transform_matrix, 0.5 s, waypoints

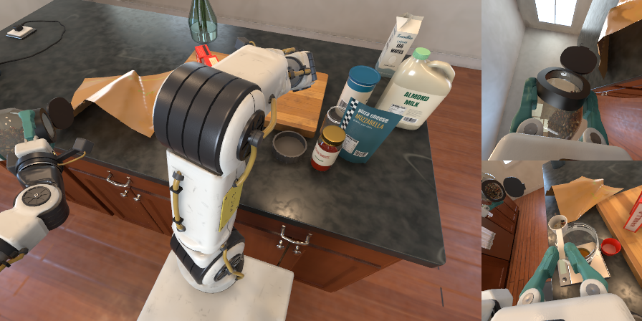R 158 -509 267, 86 3 -51, -2 -100 -8, 8. L 474 -269 277, 72 -69 0, 9 9 -99, 70. Camera -36 -72 663, 18 -55 -82, -95 -32 0
right matrix: 0.507 -0.018 0.862 0.158 -0.079 -0.997 0.026 -0.509 0.858 -0.081 -0.507 0.267; gripper: 0.008
left matrix: -0.688 0.093 0.719 0.474 -0.713 0.093 -0.695 -0.269 -0.131 -0.991 0.002 0.277; gripper: 0.070

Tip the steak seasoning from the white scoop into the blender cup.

right matrix: 0.397 -0.240 0.886 0.147 -0.816 -0.535 0.221 -0.511 0.421 -0.810 -0.408 0.267; gripper: 0.000
left matrix: -0.657 0.228 0.718 0.474 -0.683 0.221 -0.696 -0.269 -0.318 -0.948 0.011 0.281; gripper: 0.060
